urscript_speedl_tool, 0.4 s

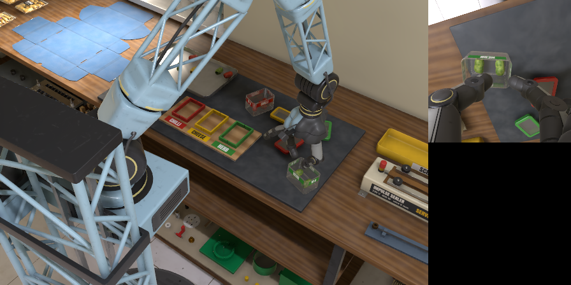R 246 1018 971, -2 100 2, -56 -2 83, 24, tips 0 -23 176, 30 117 163, 0 24 178, -30 115 165. Base. Camera 1119, 0 70 71, 100 0 0

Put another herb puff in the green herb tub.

speedl(in_tool([-0.002, 0.026, -0.028, 0.00, 0.00, 0.00]), a=5)
rq_move(201)
set_thumb([0.000, -0.009, 0.000])
set_index([0.000, 0.012, -0.009])
set_middle([0.000, 0.006, 0.000])
set_ring([0.000, 0.014, -0.012])
set_base([0.000, 0.000, 0.000])
